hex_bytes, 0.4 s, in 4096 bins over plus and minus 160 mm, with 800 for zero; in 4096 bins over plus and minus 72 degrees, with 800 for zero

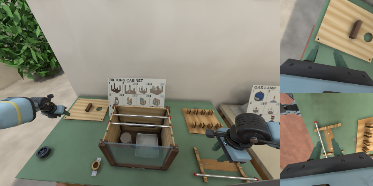R 341 493 168, 1 100 0, 7 0 100, 34. L -527 573 445, -4 92 38, 99 0 10, 50. Base. Head -6 40. Camera 659, 0 64 76, 100 0 0

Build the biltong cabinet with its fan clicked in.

51A667B368017F580DB0E8008008008008008008AD800800800800800
